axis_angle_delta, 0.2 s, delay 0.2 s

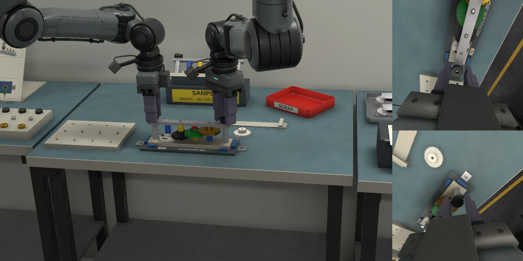R 354 -108 85, 0 0 -100, -66 -75 0, 32. L 354 77 85, 1 0 -100, -100 -5 -1, 32. Base. Camera -1122 -388 693, 89 22 -39, 22 -98 -4

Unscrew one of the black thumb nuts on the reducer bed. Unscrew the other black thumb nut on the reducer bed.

right position: 0.1 0.0 0.1; rotation: -0.01 -0.01 -1.00 53.2
left position: 0.0 0.0 0.0; rotation: 0.00 0.00 -1.00 53.2
base: 0.0 0.0 0.0
